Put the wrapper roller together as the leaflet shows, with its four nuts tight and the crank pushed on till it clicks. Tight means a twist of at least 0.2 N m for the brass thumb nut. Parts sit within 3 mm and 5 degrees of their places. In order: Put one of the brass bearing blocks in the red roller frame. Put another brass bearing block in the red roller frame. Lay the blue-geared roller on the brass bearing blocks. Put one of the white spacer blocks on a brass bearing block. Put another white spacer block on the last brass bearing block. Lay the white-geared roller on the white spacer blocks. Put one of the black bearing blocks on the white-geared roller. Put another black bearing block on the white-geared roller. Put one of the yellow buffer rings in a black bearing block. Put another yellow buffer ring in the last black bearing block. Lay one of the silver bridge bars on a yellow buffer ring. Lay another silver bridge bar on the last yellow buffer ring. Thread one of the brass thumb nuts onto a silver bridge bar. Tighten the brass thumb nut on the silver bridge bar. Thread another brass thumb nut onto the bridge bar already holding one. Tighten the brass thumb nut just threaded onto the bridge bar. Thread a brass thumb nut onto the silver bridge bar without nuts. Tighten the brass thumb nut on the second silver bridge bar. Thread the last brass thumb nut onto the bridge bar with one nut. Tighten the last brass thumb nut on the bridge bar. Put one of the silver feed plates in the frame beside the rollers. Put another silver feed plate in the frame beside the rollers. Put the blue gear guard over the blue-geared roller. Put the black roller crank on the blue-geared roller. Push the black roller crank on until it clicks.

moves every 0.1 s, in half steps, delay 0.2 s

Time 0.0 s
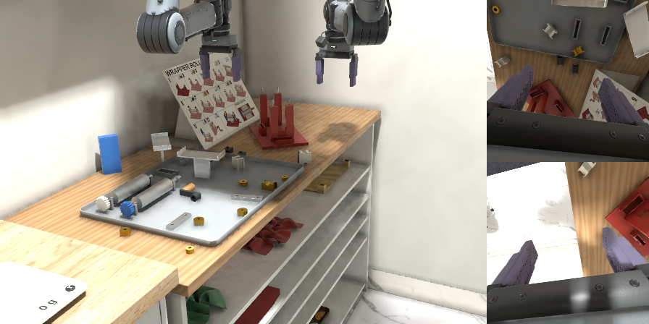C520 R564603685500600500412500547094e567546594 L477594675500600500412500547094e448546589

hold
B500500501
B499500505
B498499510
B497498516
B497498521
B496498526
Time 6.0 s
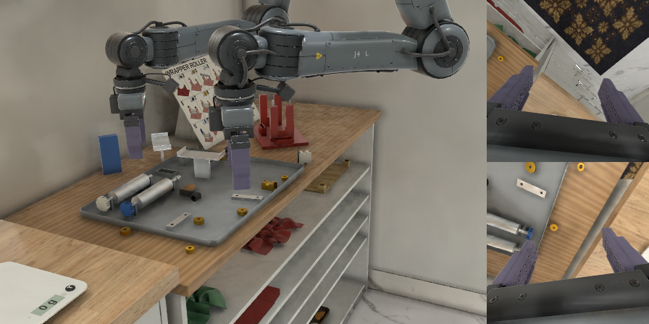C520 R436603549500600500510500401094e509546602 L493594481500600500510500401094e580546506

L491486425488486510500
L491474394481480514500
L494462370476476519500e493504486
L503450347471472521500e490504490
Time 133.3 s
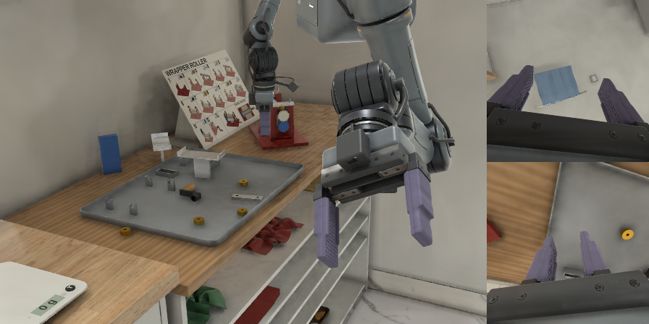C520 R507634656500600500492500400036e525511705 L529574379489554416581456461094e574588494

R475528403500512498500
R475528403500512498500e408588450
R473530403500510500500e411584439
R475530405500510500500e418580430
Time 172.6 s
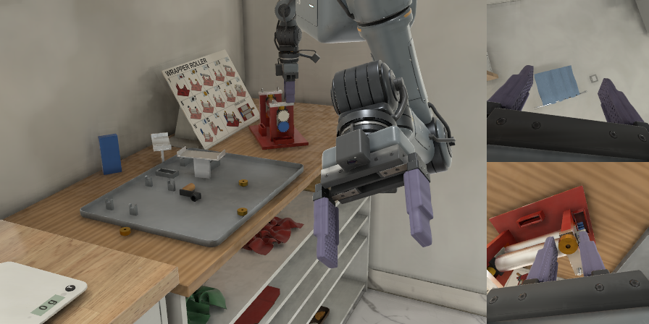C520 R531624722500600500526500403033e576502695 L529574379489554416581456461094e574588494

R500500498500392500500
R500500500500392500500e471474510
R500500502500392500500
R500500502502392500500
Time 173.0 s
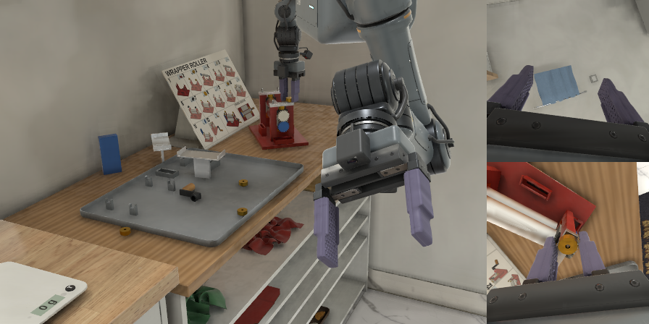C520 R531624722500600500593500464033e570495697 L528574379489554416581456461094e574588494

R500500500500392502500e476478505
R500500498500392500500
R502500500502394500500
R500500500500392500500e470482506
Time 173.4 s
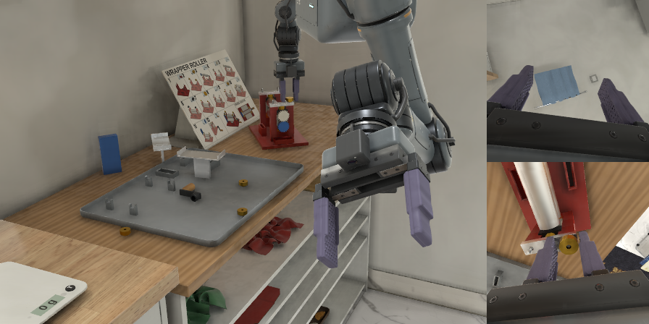C520 R531624722500600500594500535033e563490699 L529574379489554416581456461094e574588494

R500500500500392500500
R500500500500392500500
R498500500500392500500e475488503
R500500500500392500500
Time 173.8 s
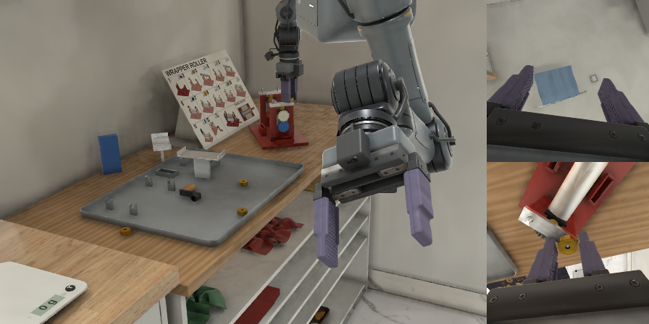C520 R531624722500600500537500593033e556486700 L529574379489554416581456461094e574588494

R500500500500392500500
R500500500500392500500
R500500500500396500500e479492502
R502500500500410500500
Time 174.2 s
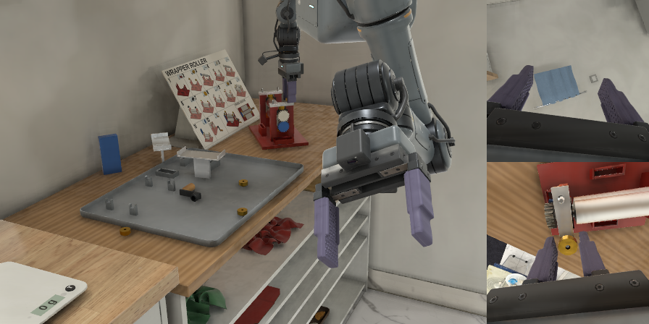C520 R531624722500600500447500585033e549484701 L528574379489554416581456461094e574588494

R500500500500432500500
R500500500500462500500
hold
hold
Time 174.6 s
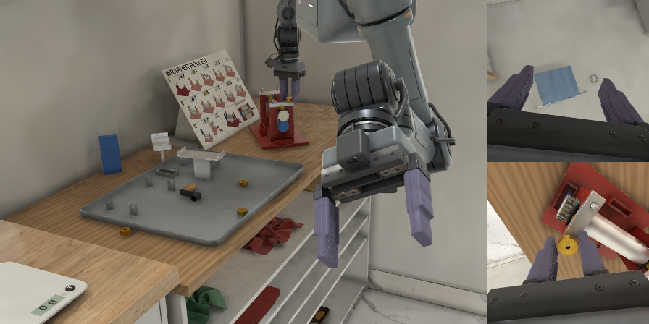C520 R531624722500600500417500556033e546483701 L528574379489554416581456461094e574588494

R500498500500502500467
hold
R500500500
hold
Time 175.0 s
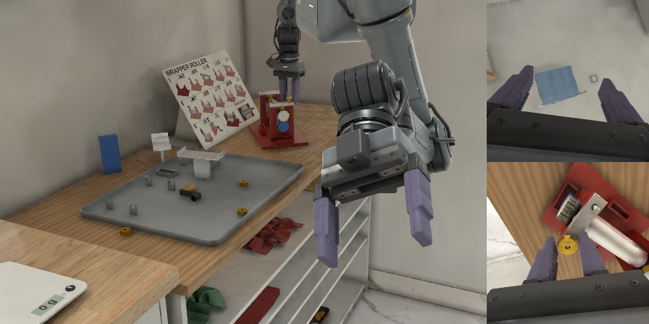C520 R531624722500600500417500556033e546483701 L528574379489554416581456461094e574588494

hold
hold
R500500502500504500500
R500500502500526500500
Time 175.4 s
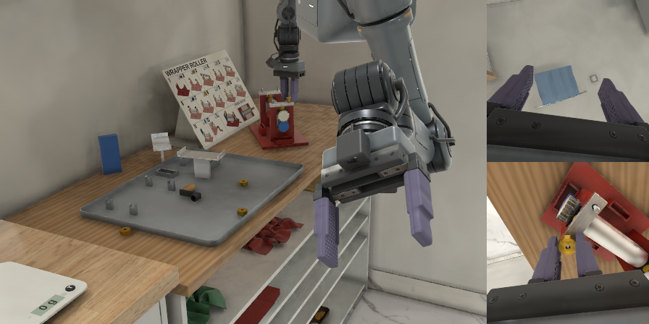C520 R531624722500600500417500557024e546483701 L529574379489554416581456461094e574588494

R500500502500556500500
R500500502500582500500e525508499
R500500502500600500500
R500500500500606500500
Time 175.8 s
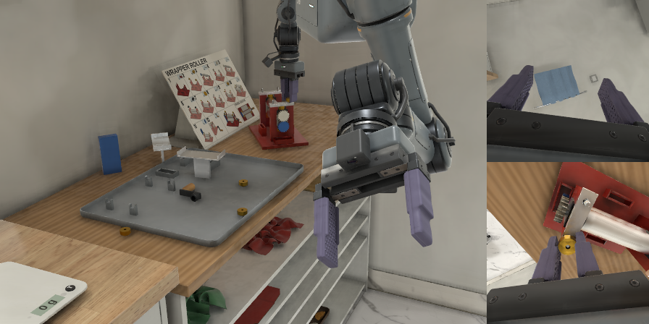C520 R531624722500600500445500584024e549483701 L528574379489554416581456461094e574588494

R500500500500606500500e531512496
R500500500500608500500
R500500500500608500500
R500500500500608500500e534516495
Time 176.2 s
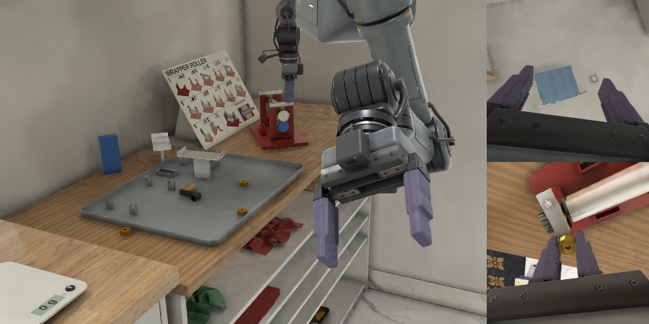C520 R531624722500600500534500594024e555486700 L529574379489554416581456461094e574588494

R500500500500608500500
R500500500500608500500
R500500500500608500500e530518494
R500500500500610500500
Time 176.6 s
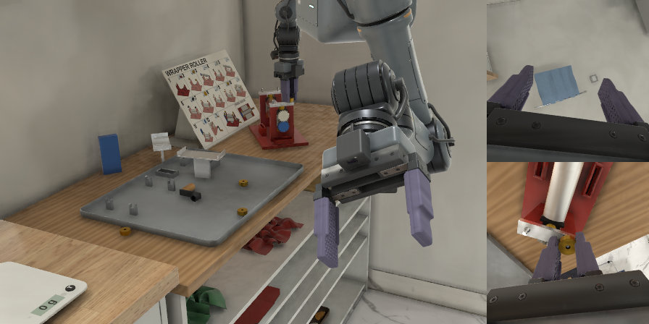C520 R531624722500600500592500538024e562489699 L528574379489554416581456461094e574588494

R498500500500608500500e532524492
R498500500500608500500
R498500500500608500500
R498500500500606500500e531530490
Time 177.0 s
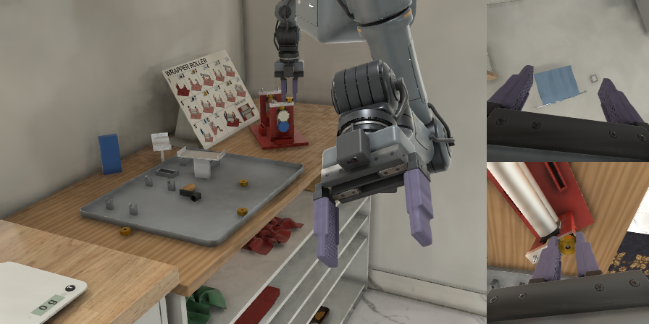C520 R531624722500600500590500457024e569494698 L529574379489554416581456461094e574588494

R498500500500608500500
R498500500500610500500
R498500500500608500500e531534486
R498500500500608500500
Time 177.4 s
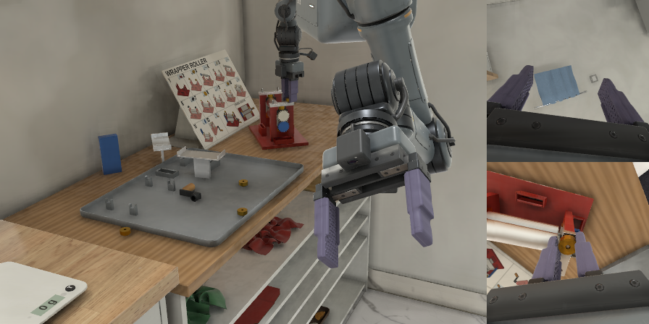C520 R531624722500600500529500404024e575501695 L529574379489554416581456461094e574588494

R498500500500608500500
R498500500500608500500e521536488
R498500500500608500500
R498500502500608500500
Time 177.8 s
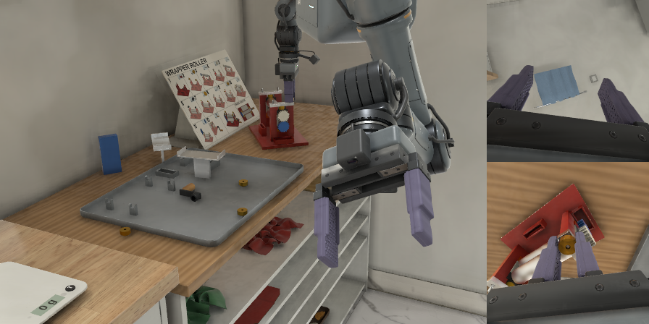C520 R531624722500600500448500414024e581509692 L529574379489554416581456461094e573589494

R498500502500604500500e517538485
R498500502500588500500
R498500502500568500500
R498500502500538500500
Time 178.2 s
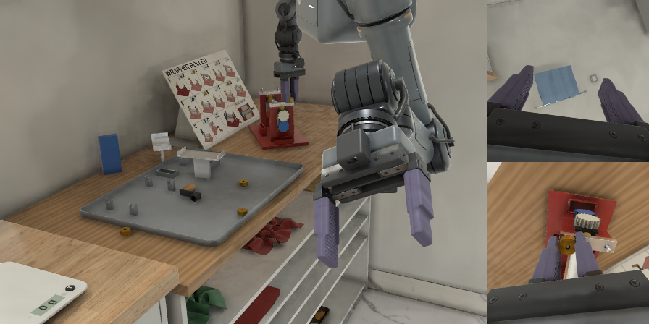C520 R531624722500600500405500470024e584516689 L529574379489554416581456461094e574588494

R498500502500512500500
hold
hold
R498500502500500500515
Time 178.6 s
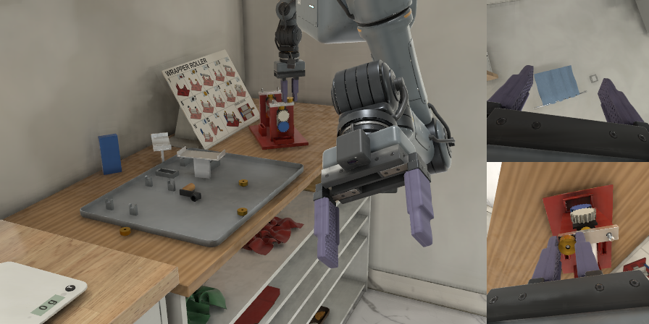C520 R531624722500600500402500481024e585518689 L529574379489554416581456461094e574588494

R498500502500500500509
hold
hold
hold
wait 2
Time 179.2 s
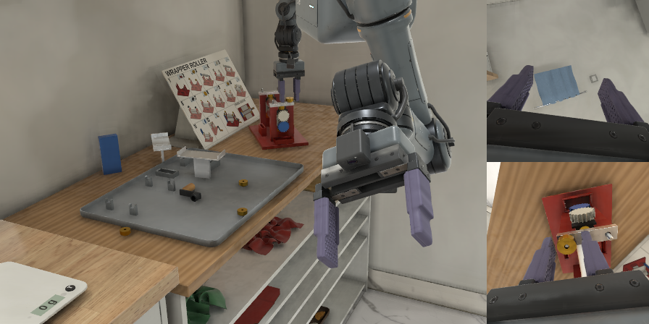C520 R531624722500600500402500481033e585518689 L528574379489554416581456461094e574588494

hold
R500500500500486500500
R500500500500462500500
R500500500502436500500e495484505
R500500500500414500500 Le500500500
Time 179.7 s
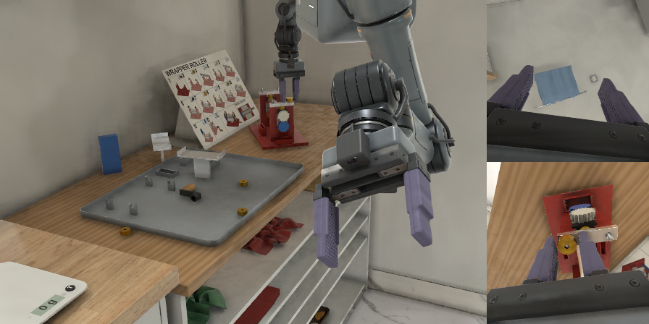C520 R531624722500600500404500473033e584516690 L528574379489554416581456461094e574588494

R502502498500404500500
R500500500500400500500
R500498500500400500500
R500500500500400500500e481468512
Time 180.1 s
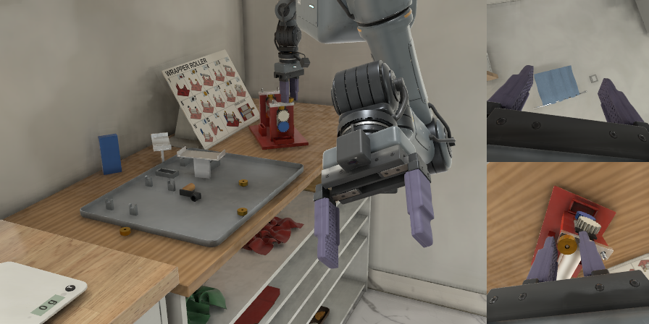C520 R531625722500600500449500414033e581510692 L528574379489554416581456461094e574588494

R500500500500400500500
R500500500500400502500
R500500500500400502500e482472509
R500500500500400500500 Le498502502
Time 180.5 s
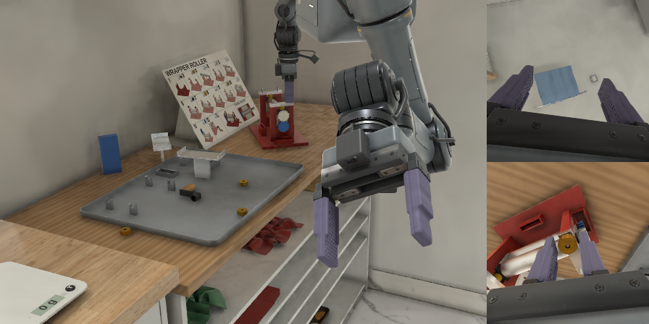C520 R531625722500600500523500403033e576502695 L528574379489554416581456461094e574588494

R500500500500400500500
R500498500502400500500
R500498500502400500500
R500500500500400500500e472478508
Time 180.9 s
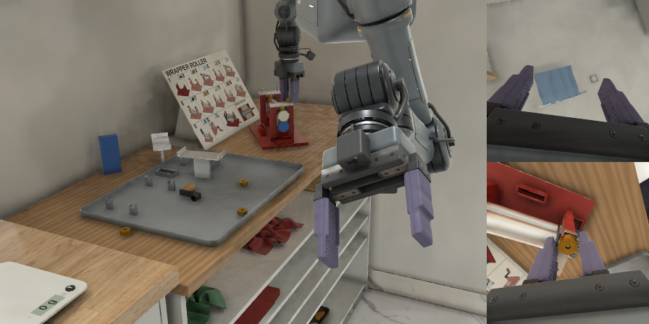C520 R531624722500600500585500447033e570496697 L528574379489554416581456461094e574588494

R500500502500400500500
R500500500500400500500e474482507
R500500498500400500500
R500500500500400500500
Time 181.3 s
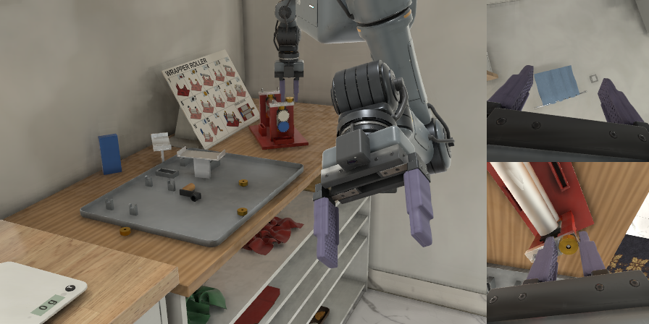C520 R531624722500600500598500521033e564491699 L528574379489554416581456461094e574588494

R500500500500400500500e473484505
R500500500500400502500
R500500500500400502500
R500500500500400500500e477488503
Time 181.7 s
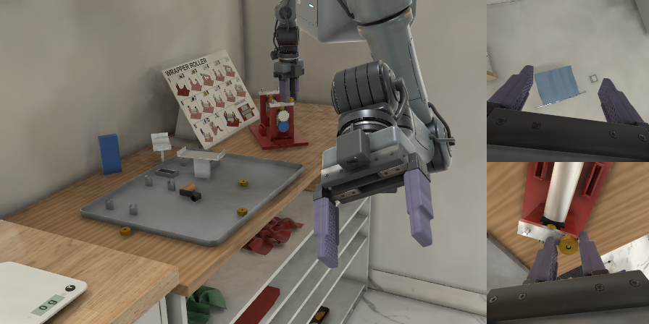C520 R531625722500600500556500583033e558487700 L529574379489554416581456461094e574588494

R500500500500408500500
R500500500500426500500
R500500500500450500500
R500500500500478500500
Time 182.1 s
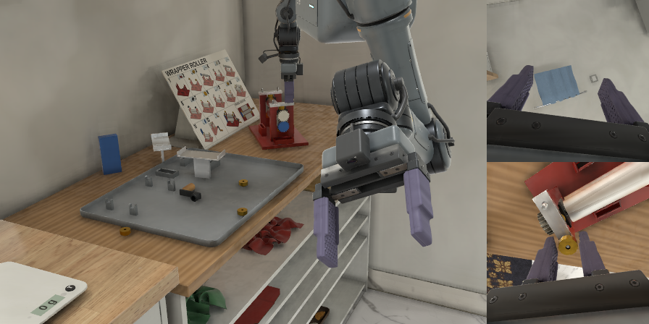C520 R531625722500600500490500600033e552485701 L529574379489554416581456461094e574588494

hold
hold
R500500500500502500467
hold
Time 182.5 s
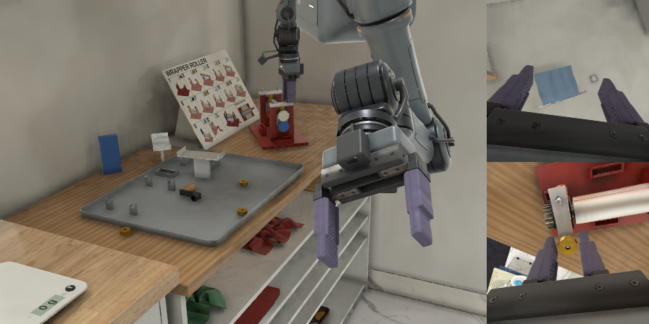C520 R531625722500600500481500598033e551485701 L528574379489554416581456461094e574588494

R502500500500500500500
hold
hold
hold
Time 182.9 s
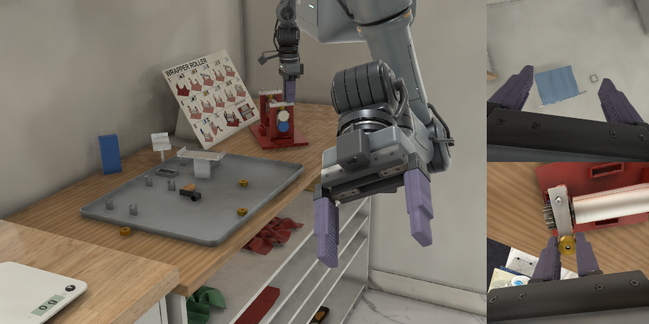C520 R531625722500600500481500598024e551485701 L528574379489554416581456461094e574588494

R500500500500514500500
R500500500500540500500
R500500500500566500500e525508497
R500500500500586500500
R500500500500598500500
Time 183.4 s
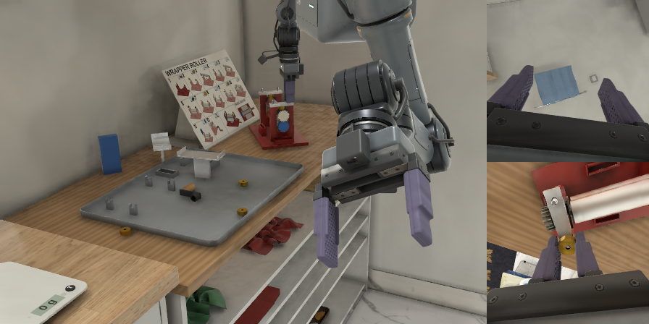C520 R531625722500600500502500600024e554486701 L528574379489554416581456461094e574588494

R500500500500602500500e527512495
R500500500500602500500
R500500500500602500500e532518494
R500500498500602500500
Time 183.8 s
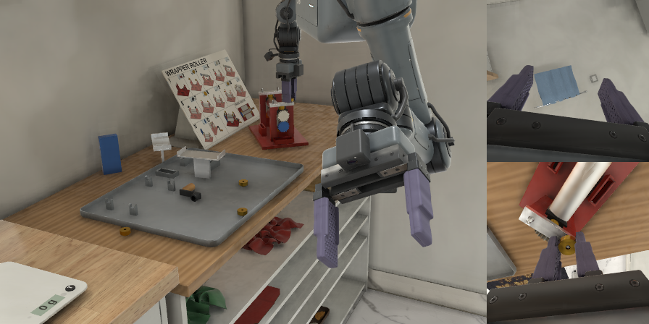C520 R531625722500600500576500565024e560488700 L529574379489554416581456461094e574588494

R500500498500602500500e532520492
R500500498500602500500
R498500498500604500500
R498500498498604500500e533526490
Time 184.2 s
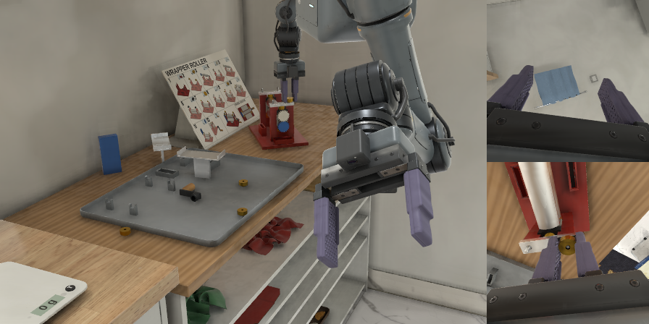C520 R531625722500600500600500492024e567493698 L529574379489554416581456461094e574588494

R498500498498602500500
R498500500498602500500
R498500500498602500500e529530490
R498500500500602500500
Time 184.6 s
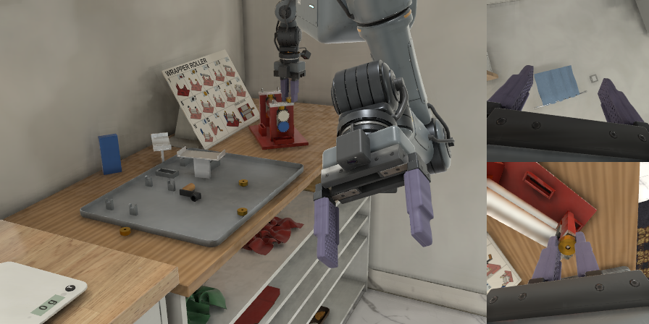C520 R531625722500600500564500423024e573498696 L529574379489554416581456461094e574588494

R498500500500602500500
R496500499500602502500
R496500499500602502500e525536487
R496500499500594502500
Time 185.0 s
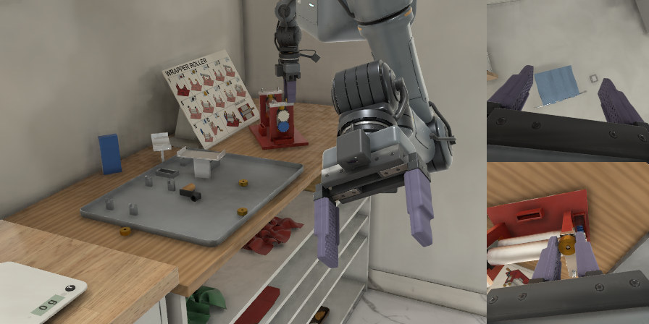C520 R531625722500600500500500400024e578505694 L528574379489554416581456461094e574588494

R496500501500578502500
R498500502500552502500
hold
R498500502500506500500
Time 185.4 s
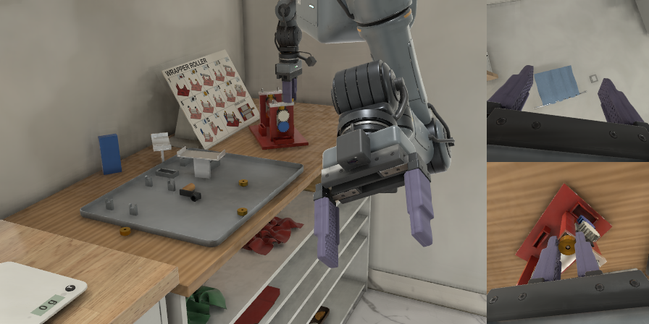C520 R531625722500600500441500420024e582510692 L529574379489554416581456461094e574588494

R498500502500504500500
hold
hold
R498500502500502500515
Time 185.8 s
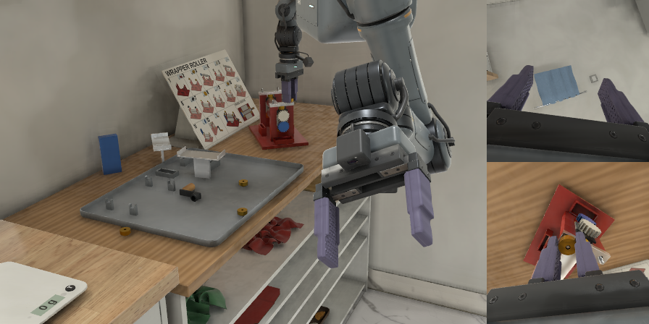C520 R531625722500600500437500423024e582511692 L529574379489554416581456461094e574588494

R498500502500502500509
hold
hold
hold
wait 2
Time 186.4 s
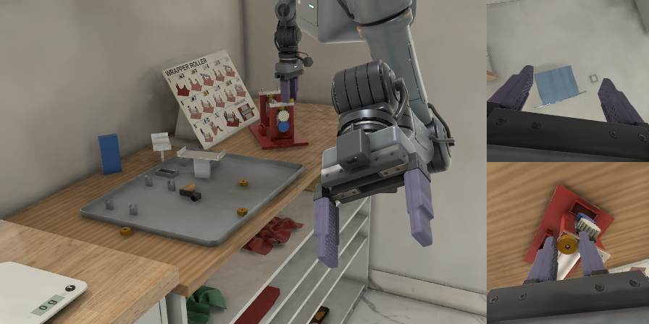C520 R531625722500600500436500423033e581511692 L528574379489554416581456461094e574588494

hold
R500488498
R498474498
R492468488500496500500e512490492
R482470476500492500500
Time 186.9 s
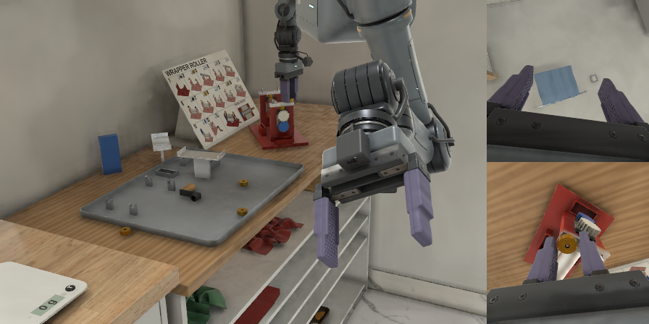C520 R531623721500600500436500423033e582509691 L528574379489554416581456461094e574588494

R468482455500486500500
R456494438500480500509
R446506424500476500500
R444512417500476500500e470516518
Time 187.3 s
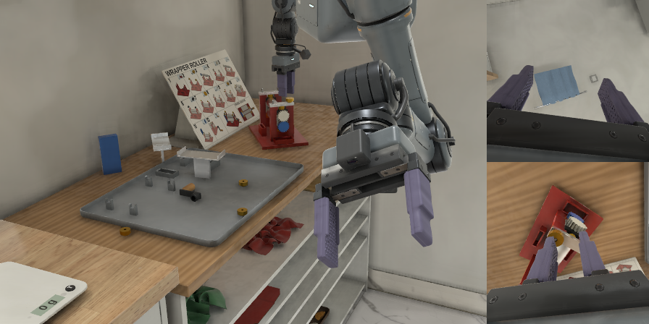C520 R524618712500600500444500417033e582508691 L529574379489554416581456461094e574588494

R442516415500474500500
R440516414500474500500
R442516415498474500500
R442518415498474502500e425516529
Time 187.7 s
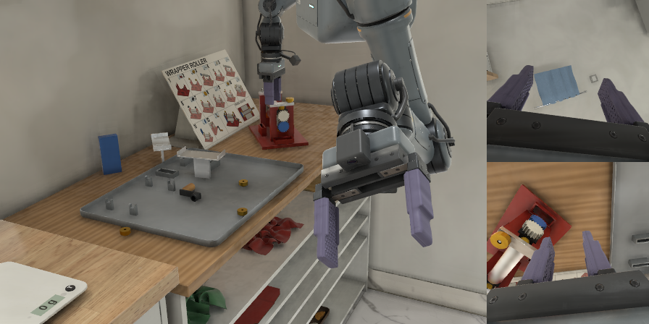C520 R511621693500600501462501408042e573511697 L529574379489554416581456461094e574588494

R440518416500474502500e406508532
R441516418500474500500e377488534
R442516417500474500500e356484526
R440516414500474500500e349494512
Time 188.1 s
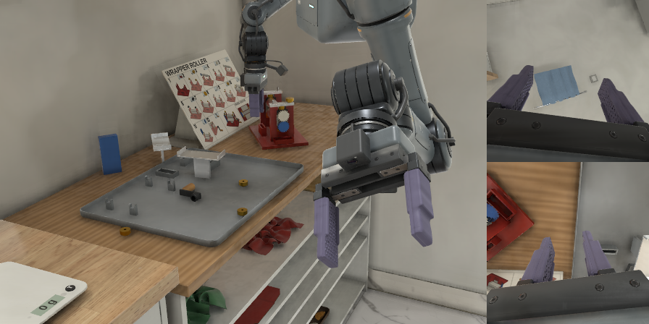C520 R498625675500600500481500402042e550511704 L529574379489554416581456461094e574588494

R442518413498474500500
R442518413498474500500
R442518417500474500500
R440516416500474500500
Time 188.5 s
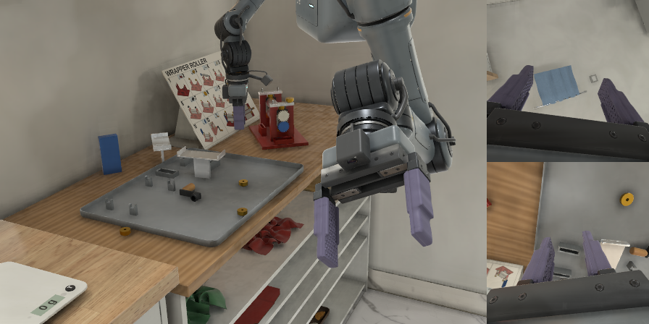C520 R485629655500600500501500400042e519513704 L529574379489554416581456461094e574588494

R440516414500474500500
R442518415500474500500
R442518415500474500500
R440516414500474500500
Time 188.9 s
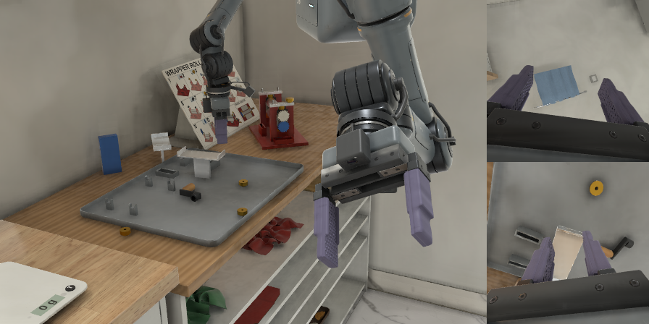C520 R473632639500600500519500402042e492520693 L529574379489554416581456461094e574588494

R442518417500474500500
R442518417498474500500e424518421
R442518417500474500500e431516418
R440518416500474502500e440518414
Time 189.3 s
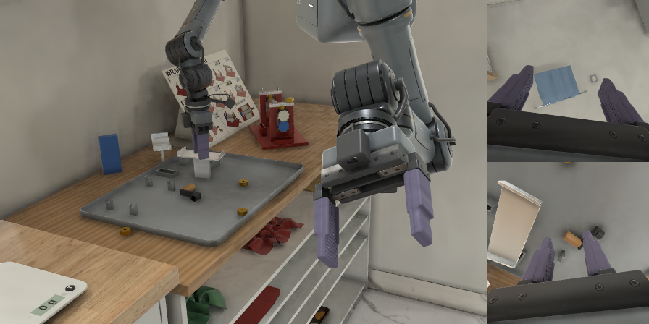C520 R460636620500600500538500408042e473525676 L529574379489554416581456461094e574588494

R442520415500474502500e447516411
R442518415500474500500e453516409
R442518415500474500500e460516406
R442518417500474500500e468514408
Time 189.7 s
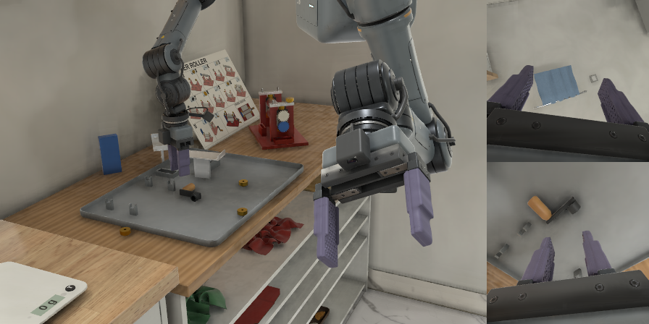C520 R445641598500600500558500419042e461529656 L529574379489554416581456461094e574588494

R442518417500474500500e475514405
R442518415500476502500e480512400
R442518415500476502500
R443518419500474500500
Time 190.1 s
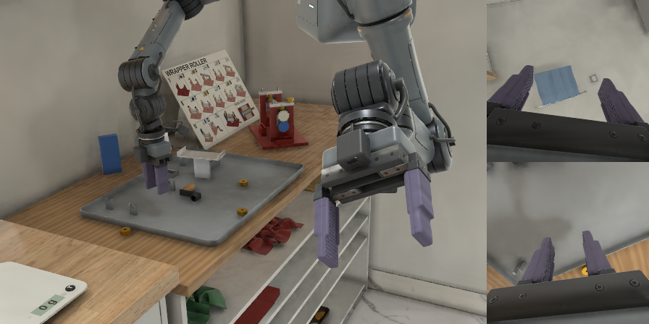C520 R434645582501600500572500430042e455532634 L529574379489554416581456461094e574588494

R451514431500478500500
R462512445500484502500
R476514468500490502500
R489514485
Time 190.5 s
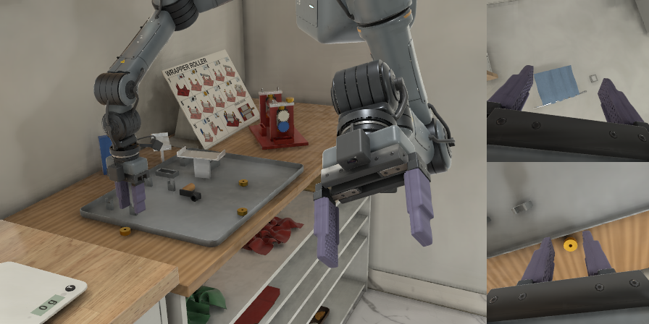C520 R422649564500600500583500445042e455536613 L529574379489554416581456461094e574588494

R495508495500498500500
hold
hold
hold
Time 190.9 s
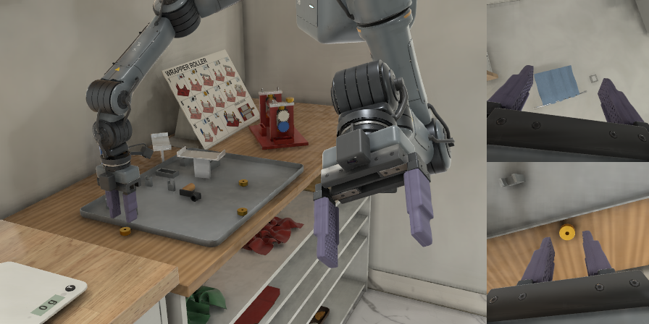C520 R420651562501600500585499447042e456537609 L529574379489554416581456461094e574588494

R500510502
R500522502500500502500
R502534500
R500538500
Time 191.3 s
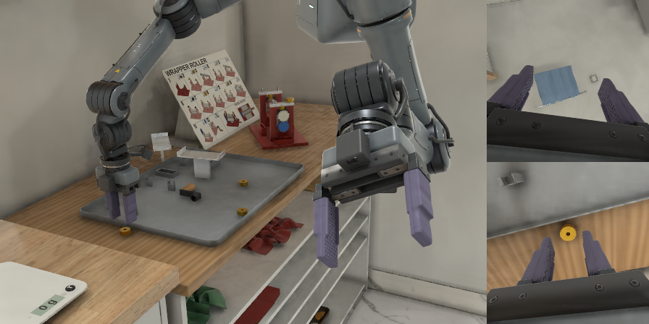C520 R420653562500600500585500447042e457539608 L528574379489554416581456461094e574588494

R502534500
R500524500
R500512500
hold
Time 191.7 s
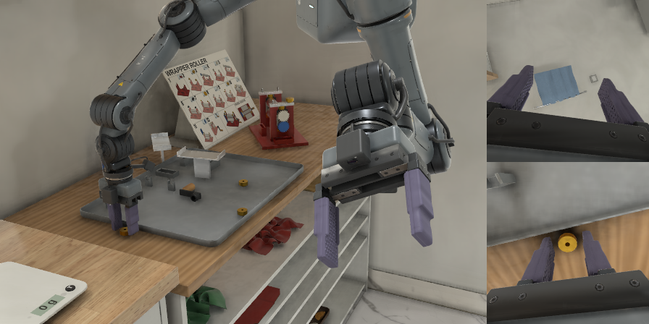C520 R420661562500600500585500447042e460544604 L529574379489554416581456461094e574588494

hold
R500500500500502500460
R500500500500502500460
R500500500500500500460
R500500500500500500465
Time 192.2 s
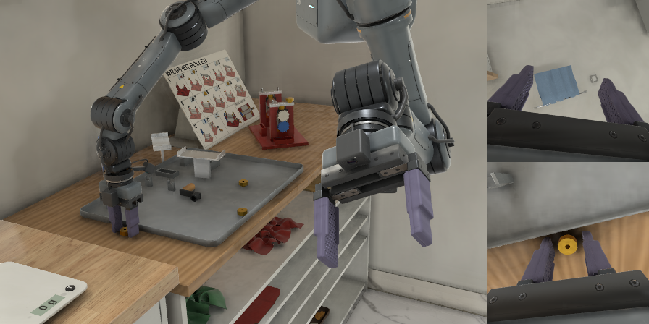C520 R420661562500600500584500446035e460544604 L528574379489554416581456461094e574588494

hold
hold
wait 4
R500488500
R500472502
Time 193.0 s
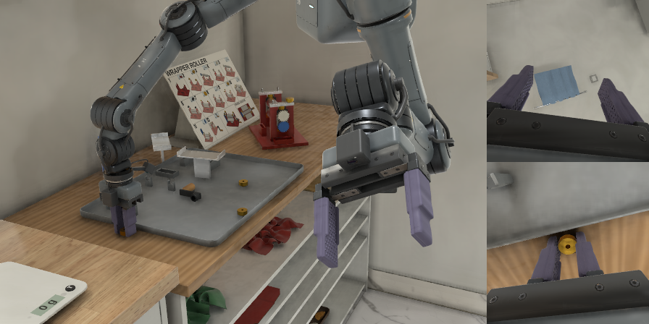C520 R420661562500600500584500446026e460544604 L528574379489554416581456461094e574588494

R501454506500498500500e477460530
R506446511500494500500
R516454530500488500500
R529470549500480498500
